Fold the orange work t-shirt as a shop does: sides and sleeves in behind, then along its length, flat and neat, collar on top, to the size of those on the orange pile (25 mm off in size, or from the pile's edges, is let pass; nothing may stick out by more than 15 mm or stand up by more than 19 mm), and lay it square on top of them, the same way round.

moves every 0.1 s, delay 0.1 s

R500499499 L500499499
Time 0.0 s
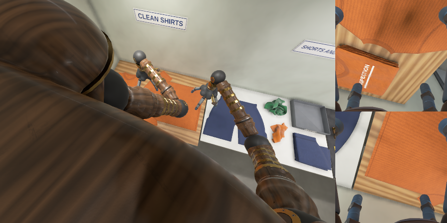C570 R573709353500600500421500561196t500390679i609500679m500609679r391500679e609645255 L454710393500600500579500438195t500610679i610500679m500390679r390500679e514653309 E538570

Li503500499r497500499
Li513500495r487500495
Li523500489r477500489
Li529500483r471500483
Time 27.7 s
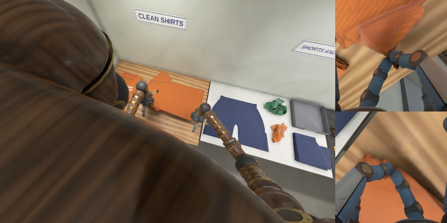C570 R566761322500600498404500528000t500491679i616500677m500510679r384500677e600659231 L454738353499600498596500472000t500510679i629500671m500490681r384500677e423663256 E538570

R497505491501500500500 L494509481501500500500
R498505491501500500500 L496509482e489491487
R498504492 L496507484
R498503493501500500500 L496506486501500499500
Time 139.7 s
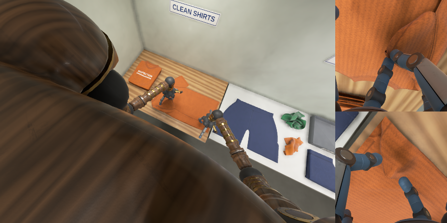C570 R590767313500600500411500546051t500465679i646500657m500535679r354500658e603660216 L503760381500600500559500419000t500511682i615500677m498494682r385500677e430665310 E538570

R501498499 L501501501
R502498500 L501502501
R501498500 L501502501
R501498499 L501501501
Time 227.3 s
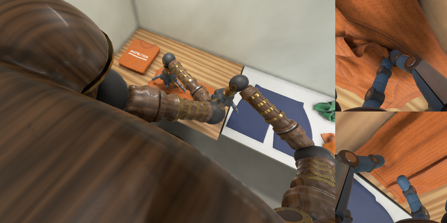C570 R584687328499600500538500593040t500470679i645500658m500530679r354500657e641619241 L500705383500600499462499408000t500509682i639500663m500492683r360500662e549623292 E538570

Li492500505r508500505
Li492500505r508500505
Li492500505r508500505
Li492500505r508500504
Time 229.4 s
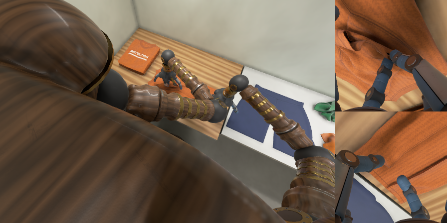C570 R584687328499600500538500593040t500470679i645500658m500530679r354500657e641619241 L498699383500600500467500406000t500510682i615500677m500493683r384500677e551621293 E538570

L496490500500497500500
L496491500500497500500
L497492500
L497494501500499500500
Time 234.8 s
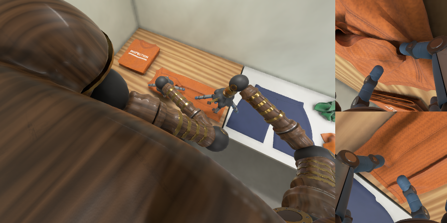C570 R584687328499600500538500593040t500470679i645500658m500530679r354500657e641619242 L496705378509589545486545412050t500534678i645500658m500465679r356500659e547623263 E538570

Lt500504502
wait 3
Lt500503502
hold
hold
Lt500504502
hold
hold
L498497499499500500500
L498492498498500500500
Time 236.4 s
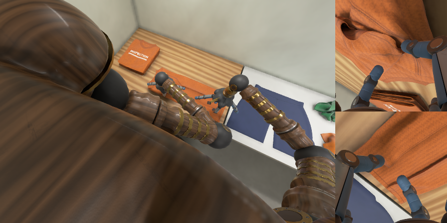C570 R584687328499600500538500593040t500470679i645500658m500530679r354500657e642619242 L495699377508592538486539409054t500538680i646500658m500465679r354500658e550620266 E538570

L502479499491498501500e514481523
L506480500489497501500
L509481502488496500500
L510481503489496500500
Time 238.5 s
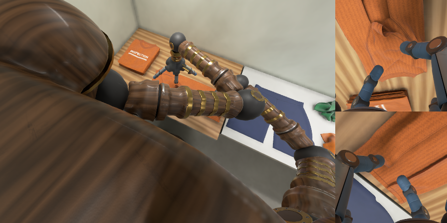C570 R584687328499600500538500593040t500470679i645500658m500530679r354500657e641619241 L512669378501600502508502400051t500535679i646500658m500465679r354500658e565589288 E538570

L507489501499497500500
L503493500499498500500
hold
hold
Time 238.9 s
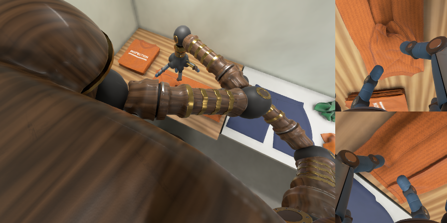C570 R584687328499600500538500593040t500470679i645500658m500530679r354500657e641619241 L516664379500600500513500401051t500535679i646500658m500465679r354500658e566585288 E538570

hold
R498501501500501499500t500502499m500498499 L497504502500499500500t500494500m500506500
R498503502500502499500t500506497i499500501m500491496r503500503 L495508503500498500500t500488500m500511500
R497505503500502500500t500502499i501500499m500497499r500500501 L494510505500497499500t500487500m500513500
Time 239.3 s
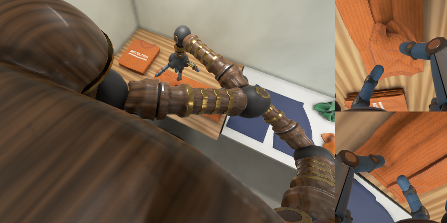C570 R583688328500600500539500592038t500472678i645500658m500529678r354500657e641619242 L515665379499600500514500401044t500532679i646500658m500468679r354500658e566586289 E538570

R497507504500503500500t500505498i498500501m500492497r504500504 L493512506500497499500t500487499m500513499
R497508504500503500500t500509496i495500504m500487494r507500506 L492515507500496500500t500488499m500513499
R497509504500503500500t500511495i492500506m500485492r509500508 L491516508500495500500t500494497i499500501m500509496r501500501
R497509505500504500500t500494503i507500494m500509504r495500496 L491518509501495500500t500499500i501500500m500502500r500500499e496507515
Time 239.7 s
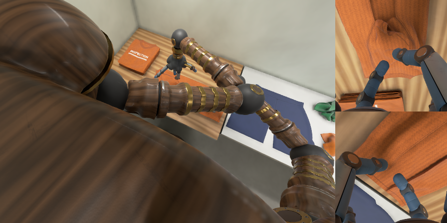C570 R583691330500600500543501590016t500481674i638500665m500516673r361500664e639621243 L513672382500600499520499402012t500515679i646500658m500483679r354500658e565589293 E538570

R496510505500504500500i512500490r495500496 L491520509501495500500t500500501m500501500
R497511504501504500500i512500490m500513507r494500495 L490520508500494500500t500492496i496500503m500511494r502500502
R497512503501505500500i504500496r496500496 L491521508500494500500t500499500i499500500m500501500r499500499
R497512503500505499500t500499501 L492522507501494500500t500498499i501500499m500502499r500500501
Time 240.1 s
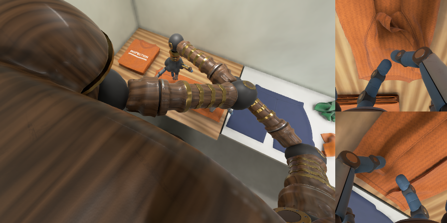C570 R582696332499600500548500588035t500473678i646500658m500527678r357500660e637624243 L509680386500600499528499404000t500510676i642500661m500490675r355500658e563592298 E538570

R498512502500504499500r497500497 L493523506501494500500t500492495i502500498m500511493r503500503
R498512501500504500500r497500497e496504501 L494523505500494499500t500502501i505500495m500497502r498500498
R499512501500505500500 L495522505500494499500t500497498i503500497m500505497r500500499
R499511501501504500500 L496521504501495500500t500501501i496500503m500498501r508500506
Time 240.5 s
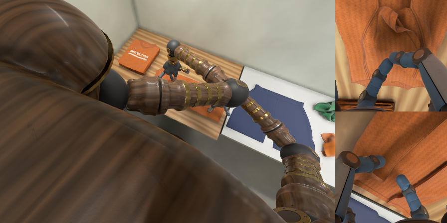C570 R582702333500600499555501584036t500472679i646500657m500528679r358500661e635627244 L507691389500600499537499407000t500510676i640500663m500491675r356500659e561598303 E538570

R499510499501503500500r497500497 L497519502501496500500t500494497m500509495r508500506e496507506
R499509499500503500500 L497517501500496500500t500493496i495500504m500511494r508500506
R499508499500503500500r497500497 L498515501500496500500t500504503i512500490m500494504r492500494
R499506500500502500500r497500497 L498512501501497500500t500503502i512500490m500496503r493500494
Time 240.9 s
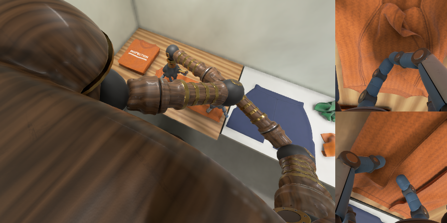C570 R581706333499600500559501581036t500472679i646500657m500528679r360500662e633630243 L506699390500600499544499410000t500508676i633500669m500493674r364500665e559601306 E538570

R499505499500502500500r497500497 L498509500501498500500t500501501i507500494m500497502r499500499
Rr497500497 L499505499i506500495r497500497
Rr497500497 Lt500502501i505500496m500498502r496500497
R499499500
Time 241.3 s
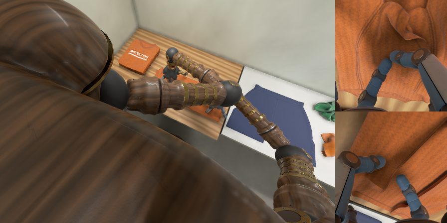C570 R582708333499600500561501579036t500472679i646500657m500528679r362500665e632631242 L506703391500600500546500411002t500510677i641500662m500489677r357500660e558603306 E538570

Rr495500496 L499499500i503500497
Rr494500495 Li502500498
Rr494500495
Rr495500496 L500499499
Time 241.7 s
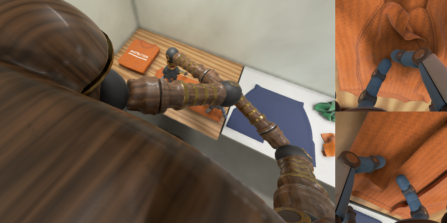C570 R581708333499600500561501579036t500472679i646500657m500528679r360500663e632631242 L506703391500600500546500411006t500513678i645500658m500487679r354500658e558603305 E538570

Rr495500496 L501499497
Rr495500496 L503500495
L505500494
L506500494
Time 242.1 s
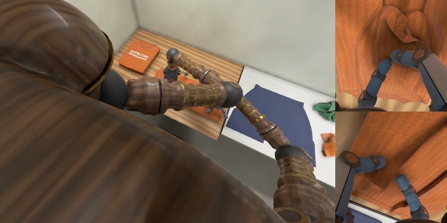C570 R581708333499600500561501579036t500472679i646500657m500528679r355500659e632631242 L507703389500600500546500411006t500513678i646500658m500487679r354500658e558603304 E538570

L506500493
L507500492
L508500491
L508501490
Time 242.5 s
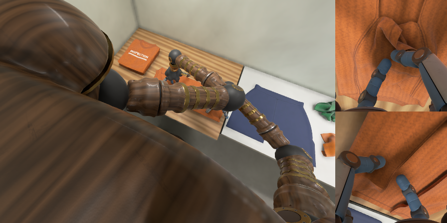C570 R581708333499600500561501579036t500472679i646500657m500528679r354500658e632631242 L510703386500600500546500411006t500513678i646500658m500487679r354500658e559602300 E538570

Rt500500499 L509501490e503495492
L510501490
L511501490
Rt500500501 L511501490
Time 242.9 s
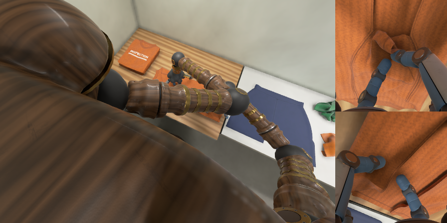C570 R581708333499600500561501579036t500472678i646500657m500528679r354500658e632631242 L515704382500600500546500411006t500513678i646500658m500487679r354500658e561600295 E538570

L511501490
L511502490
L510502491
L511501492
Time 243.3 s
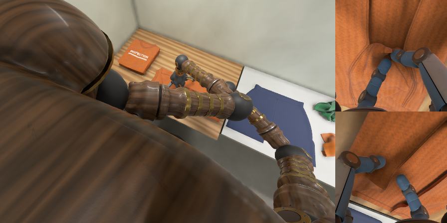C570 R581708333499600500561501579036t500472679i646500657m500528679r354500658e632631242 L520705378500600500546500411006t500513678i646500658m500487679r354500658e562599290 E538570

L511500494
L510500495
L509500495
L509500495
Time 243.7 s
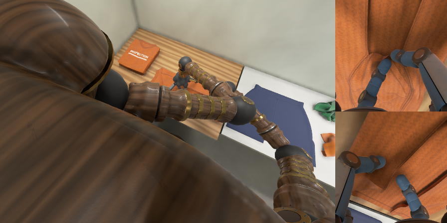C570 R581708333499600500561501579036t500472679i646500657m500528679r354500658e632631242 L525705375500600500546500411006t500513678i646500658m500487679r354500658e562598285 E538570

L508499496
L506499497
Rt500500499 L505499498e502495502
L503500498e501497503
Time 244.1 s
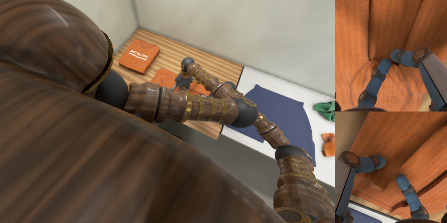C570 R581708333499600500561501579036t500472679i646500657m500528679r354500658e632631242 L529705374500600500546500411006t500513678i646500658m500487679r354500658e563597283 E538570

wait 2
Rt500500501
hold
Rt500504501m500495500 L499497500500499500500t500505501m500495500
R498500498t500505500 L498492500t500511501m500489500
